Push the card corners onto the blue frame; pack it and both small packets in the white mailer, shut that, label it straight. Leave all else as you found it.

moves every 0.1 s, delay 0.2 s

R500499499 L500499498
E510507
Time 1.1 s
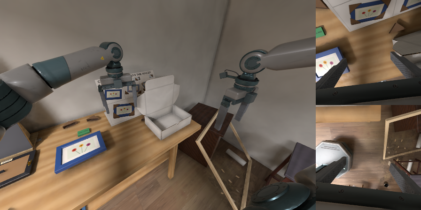C532 R581586346500600500590500544128e634495283 L455581370500600500590500543128e407533302 E474531

E535523
E566543
L499499499 E587557
E588558
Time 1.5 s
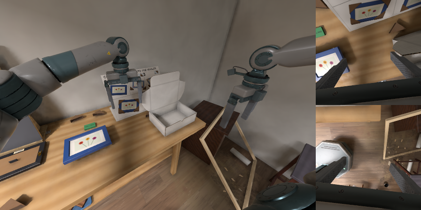C535 R590585340500600500593500537128e638494273 L466580373500600500593500536128e413532309 E478534

E567544
hold
hold
hold
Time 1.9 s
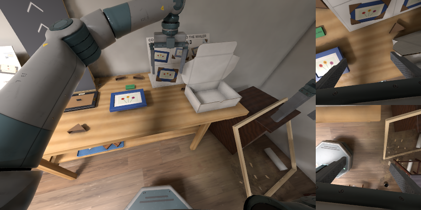C547 R622580306500600500600500503128e645489227 L517575378500600500600500503128e446527336 E498547

hold
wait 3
R498497499 L499497499
R498494499e501496502 L499494499e502496500
R499489499e501490502 L499489498e502491500
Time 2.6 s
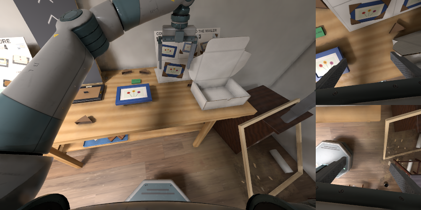C549 R625580302500600500600500500128e645489222 L522575378500600500600500500128e449527338 E500548

R499483498e501484503 L499484498e502485500
R499478498e501479503 L499478498e502480500
R499473499e501476502 L499473499e502476500
R499469499e500473502 L499468499e503472499
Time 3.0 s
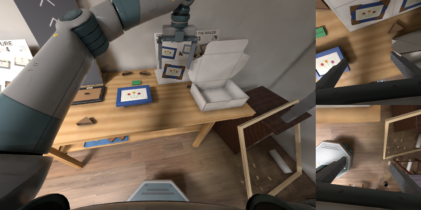C549 R625579302500600500600500500128e645490222 L522574378500600500600500500128e449528338 E500548

R499467499e500473502 L499467499e503471499
R499468499e500472502 L499468499e503471499
R499470499e500473502 L498471499e503473500
R499472499e500474503 L498472499e502475500
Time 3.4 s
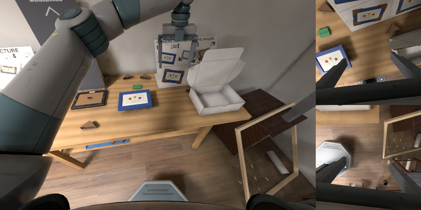C549 R625578302500600500600500500128e645490222 L522573378500600500600500500128e449527338 E500548

R499474499e501475503 L499474499e502476500
R499473499e501475503 L499473499e502475500
R499472499e501475503 L499473499e503475500
R499473499e501475503 L499473498e503475500
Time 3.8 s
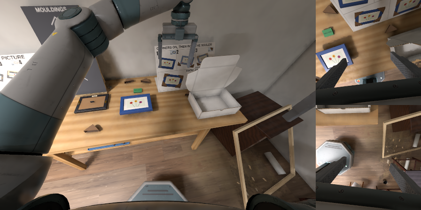C549 R625578302500600500600500500128e644489221 L522573378500600500600500500128e449527338 E500548

R499474499e501475503 L499474498e502476500
R498473498e501475503 L499473499e502475500
R498474498e501475503 L499474499e502475500
R499472499e501475503 L499473499e503475500
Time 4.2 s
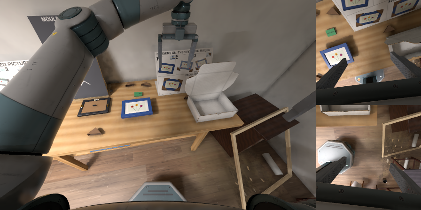C549 R625578302500600500600500500128e644489221 L522573378500600500600500500128e449527338 E500548

R499474499e501475503 L499474498e502476500
R499473499e501475503 L499473499e502475500
R499473499e501475503 L498473499e502475500
R499473499e501475503 L498473499e502475500
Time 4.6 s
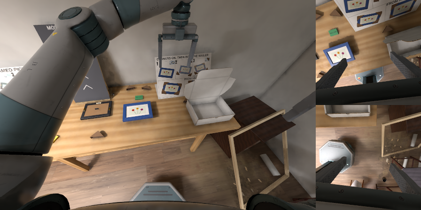C549 R625578302500600500600500500128e644490221 L522573378500600500600500500128e449527338 E500548

R499474499e501475503 L498474498e502476500
R499474498e501475503 L499474498e503476500
R499474498e501475503 L499474499e503476500
R499473498e501475503 L499474499e503475500
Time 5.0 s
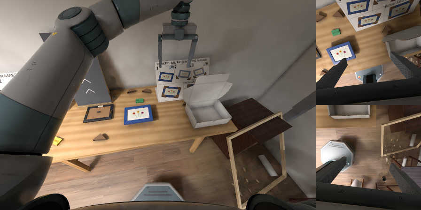C549 R625578302500600500600500500128e644490221 L522573378500600500600500500128e449527337 E500548

R498473499e501475503 L499473499e503475500
R498474499e501475504 L499474498e502475500
R498477499e502476504 L499477498e502477501
R499482499e503479505 L498482498e501481501
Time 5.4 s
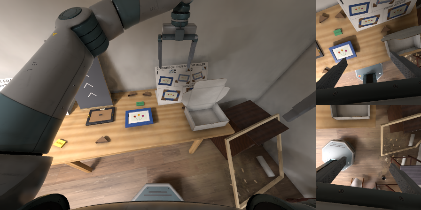C549 R625578301500600500600500500128e644490221 L522573378500600500600500500128e449527337 E500548

R499488499e502486504 L498488499
hold
hold
hold
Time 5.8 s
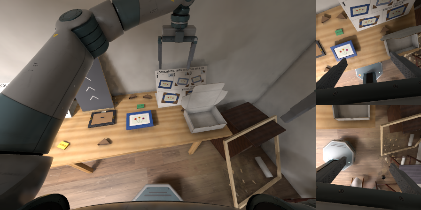C549 R625580302500600500600500500128e645489222 L522575378500600500600500500128e449527338 E500548

hold
B501497501
R499498498 B503491503
B505482506
B507473508
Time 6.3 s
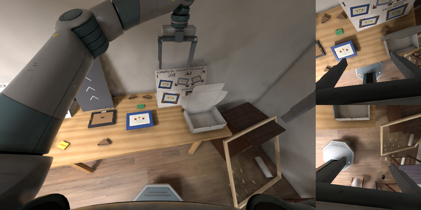C549 R625579302500600500600500500128e645489222 L522574378500600500600500500128e449527338 E500548

B509465510
B512458512
B514452514
B515447516
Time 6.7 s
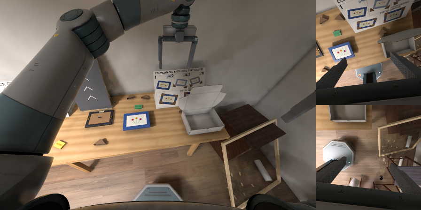C549 R625579302500600500600500500128e646489222 L523574378500600500600500500128e451527338 E500548

B516444517
B516442518
B517441518
B517440518
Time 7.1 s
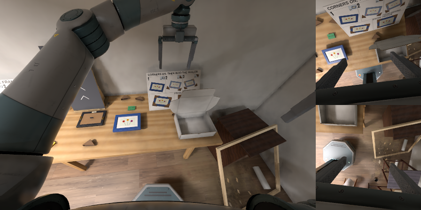C549 R625580302500600500600500500128e645489222 L522574378500600500600500500128e450527338 E500548

B516442517
B515445517
B514450515
B513455514
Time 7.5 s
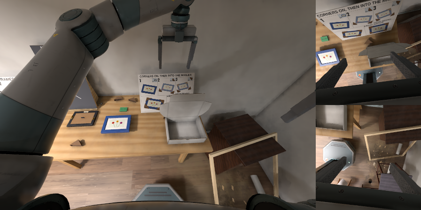C549 R625580302500600500600500500128e644489222 L522574378500600500600500500128e449527338 E500548

B511462512
B508469510
B506477507
B504485504
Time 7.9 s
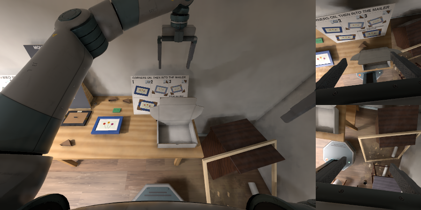C549 R624580301500600500600500500128e643488221 L521574378500600500600500500128e447527338 E500548

hold
hold
hold
hold
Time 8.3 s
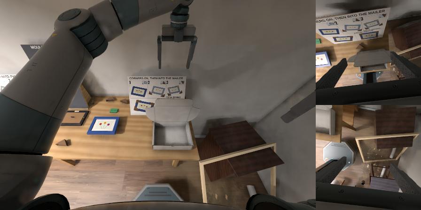C549 R624580301499600500600501500128e643488221 L521574378500600500600500500128e447527337 E500548

hold
hold
hold
hold
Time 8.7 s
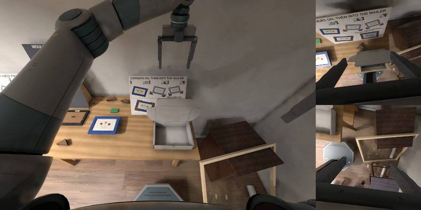C549 R625579301500600500600500500128e645489222 L522574378500600500600500500128e450527338 E500548

hold
R500495496501500500500 L494503501500499497500
R504491494503500501497 L491508503499498495496
R509485489505501503500 L485516507497496490500
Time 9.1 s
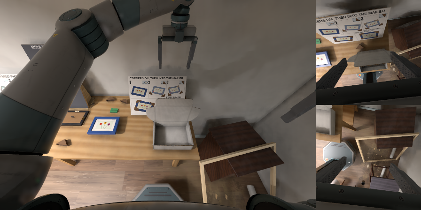C549 R624579301500600500600500500128e644489222 L522574378500600500600500500128e449527338 E500548

R512480484506501505500 L480522510496493486500
R514476478509501507500e495512451 L471530511494490480500
R516474473511500509497e494518442 L465535512493487475497
R516477470514499512500e491524437 L460537509492485471500
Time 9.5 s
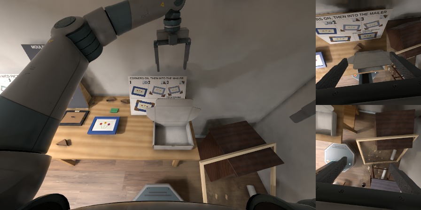C549 R627576299496600505600504499125e645491213 L518579380509600497599491504124e440532339 E500548

R514483469516497515500e495537437 L458535504492483468500
R512490471517495517500e498547442 L458532500491481466500
R509499478520492519500e501554451 L457523494491479464500
R505508486523489520500e506563461 L456513490491477462500
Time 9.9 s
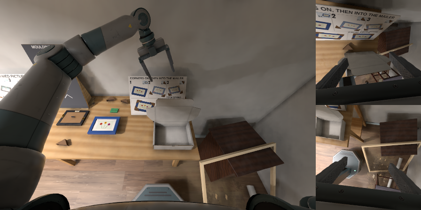C549 R633568290483596520598517502122e642500190 L506592384541591493590461522121e413551338 E500548

R499515499526486521497e513572474 L454499486491474459496
R491520514529482522500e522579492 L451482482490471456500
R483525530530480521500 L449466480489469454500
R475526548529479518500 L448450481487468453500
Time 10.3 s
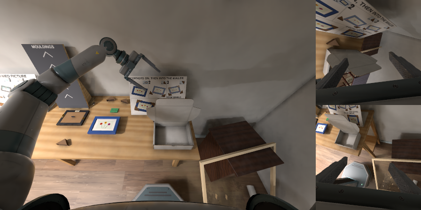C549 R636569285457581541590538521119e644521174 L492598382577564502556432548117e382575322 E500548

R469526560526480514500 L449441486485468453497
R464525568522482509500 L450438493483468455500
R462525567517485504496 L452443500481470457500
R463525563511488499500 L455453507478472461500
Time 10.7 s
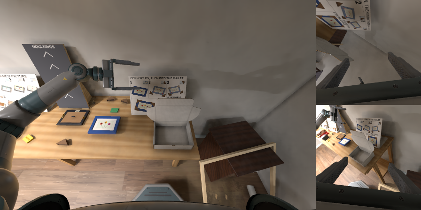C549 R629578299430551550571543556119e655547184 L475583377594518530493427568114e358590293 E500548

R465526555507491495500 L459467512475474463496
R469530548503493492500 L462483517472476466500e482460488
R473534541500495489500 L465500521468477469500e490465498
R479537533497497486500 L471519523464479472500e497475506
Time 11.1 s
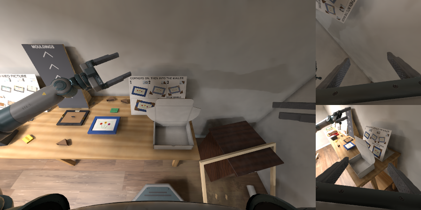C549 R616587321420541544559535573115e664554206 L459567378579489560440462571110e347585277 E500548

R484539525494498484496 L478536523461481475497e501479513
R489540517493498483500 L488550519459484478500
R493540511492498482500 L498559514458486480500
R497539505491499481500 L510565507456489483500
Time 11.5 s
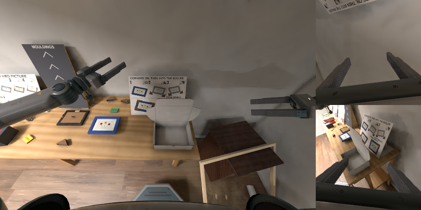C549 R608600334425553538559528576111e668554224 L449571386557494582419514557107e344575277 E500548

R500537500490499480500 L519567500456492486496
R502534497490499480500 L527565493456495489500
R503531494489498480496 L532562486456496492500
R501527493489498481500 L537557480457498494500
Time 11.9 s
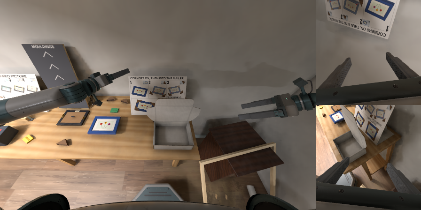C549 R607614337437572530563523575111e668554234 L451592390547526585421554527103e348571286 E500548

R500525492489497481500 L538551475458499497497
R498523492490497481500 L537545470458499499500
R494521493490497481497 L534537466458498503500
R489520494490496480500 L529528462456497507500
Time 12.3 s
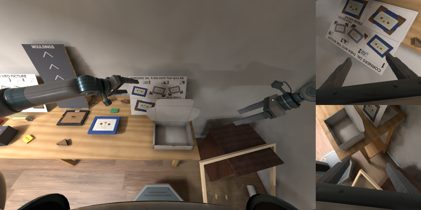C549 R608624335455587519565518574107e668555243 L463613385548560564426566493100e357566300 E500548

R483519496491496479500 L522518461455494510496
R475518498492496479500 L510504464456490515500
R469516500494497480497e480506564 L498491470459487518500e551469538
R466513501496497484500e479504559 L489479480467485518500e544467530
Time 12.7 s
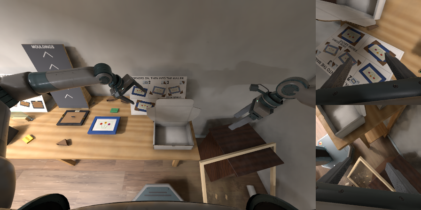C549 R605632333476597506566512575104e665557257 L473624373541587528423549459096e370560315 E500548

R469509501498498488500 L484474488476485516497
R476505500500499492500 L485477494484487512500
R483502499 L488482497491491508500
L493490498496495505500
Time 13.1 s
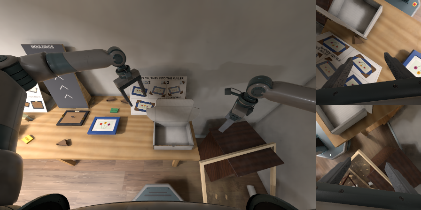C549 R594637333496600500564503576101e659559276 L472620365521598494426511433093e384549325 E500548

hold
hold
hold
hold
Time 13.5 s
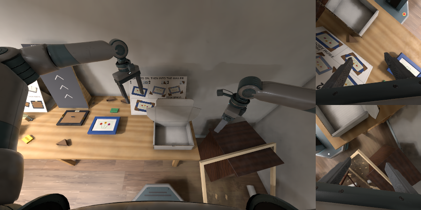C549 R590638334500600500564500577101e657560281 L469615365514598487432501427093e388545327 E500548

hold
R498498498
L498499498
hold
hold
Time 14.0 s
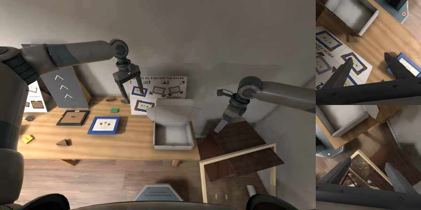C549 R590638334500600500564500576101e657560281 L469616365514598487432500427093e388545327 E500548

hold
L507495499500506500500
L516490499500513500500
L530482499500524500500
R500499499 L541476499500532500500
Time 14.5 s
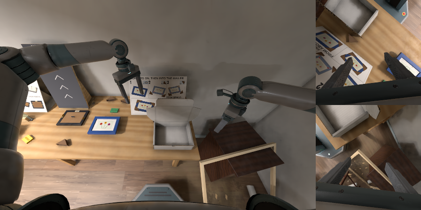C549 R590638333500600500564500577101e657560281 L469615365514598487431500428093e388545327 E500548

L551470499500540500500e561486524
L555469499500544500500e569484523
L555474500500545500500e570487519
L550487499500541500500e565495515
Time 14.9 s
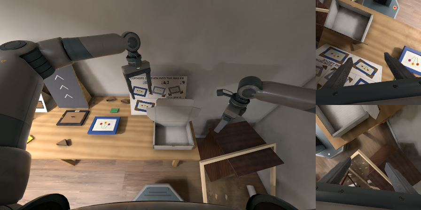C549 R590638333500600500564500577101e657560281 L482608365509598483410500455093e402542333 E500548

L535515499500529500500e547511511
L518541499e524526507
L505561499e510536505
Re499500502 L500568499e503540503
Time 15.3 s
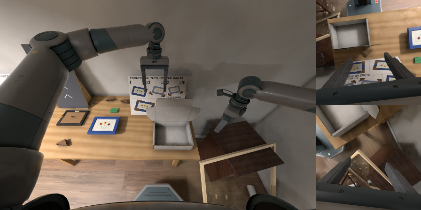C549 R590638333500600500564500576101e656560281 L499603365499598480400500503093e423540339 E500548

Re499499502 L500570499501500499500e503541502
L500570499e503542500
Re499501502 L500569499e505541499
L500568498
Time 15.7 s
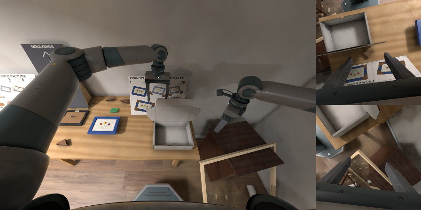C549 R590638333500600500564500577101e657559281 L501626365498598480400500507093e426552340 E500548

L499566498
L498559499
L498547499
L499534499
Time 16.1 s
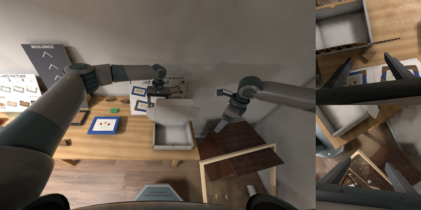C549 R590638333500600500564500577101e656559281 L501650365499598480400500507093e427566340 E500548

L500518498
L500507499
hold
hold
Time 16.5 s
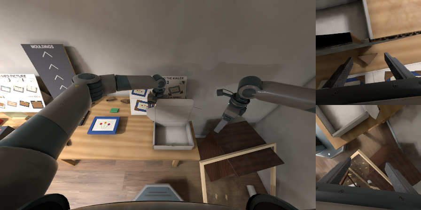C549 R590638333500600500564500577101e656559281 L501663365499598481400500507093e429575338 E500548

hold
hold
hold
L499498499
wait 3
L500505499e505502500
